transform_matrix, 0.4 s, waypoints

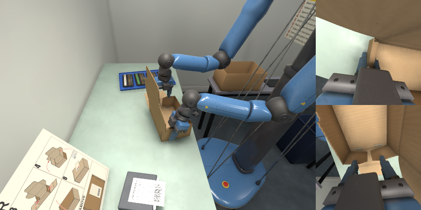R 526 -137 93, 2 -9 -100, 98 18 1, 63. L 512 101 29, 31 7 -95, 18 -98 -1, 13. Base. Camera 639 563 635, -9 -75 -65, -99 11 2
right matrix: -0.177 0.984 0.021 0.526 0.980 0.178 -0.085 -0.137 -0.088 0.005 -0.996 0.093; gripper: 0.063
left matrix: 0.934 0.179 0.308 0.512 0.166 -0.984 0.067 0.101 0.315 -0.011 -0.949 0.029; gripper: 0.013
base: 0.000 0.000 0.000

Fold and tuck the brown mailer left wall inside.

right matrix: -0.177 0.984 0.017 0.525 0.980 0.178 -0.085 -0.137 -0.086 0.001 -0.996 0.088
left matrix: 0.931 0.178 0.318 0.512 0.172 -0.984 0.045 0.104 0.321 0.013 -0.947 0.014; gripper: 0.009
